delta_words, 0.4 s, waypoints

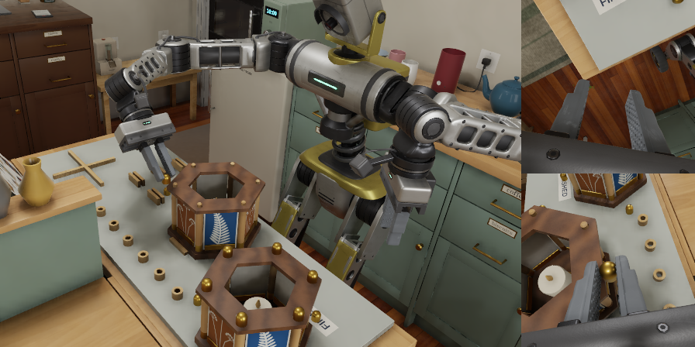R -152 548 869, 50 65 -58, -75 -1 -66, 17. L 265 504 672, 0 100 0, -2 0 100, 38. Base. Camera 735, 4 52 85, 100 -8 0

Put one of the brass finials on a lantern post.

R right 15 down 10 away 23 tipaway 0 close 9 L right 0 B500500500
